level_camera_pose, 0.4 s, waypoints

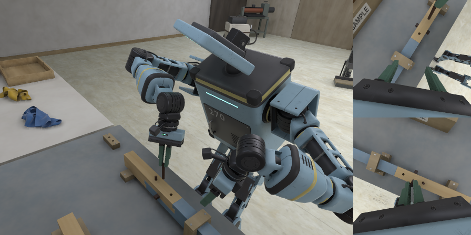R -24 549 640, -8 95 -29, -97 0 26, 8. L 120 556 517, -36 91 21, 51 0 86, 70. Base. Camera 742, 2 50 87, 100 -4 0
R494637410492595471403500526008 L530639379464591521551500586070 B500500500

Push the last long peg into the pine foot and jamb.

R499643403494595470402500519000
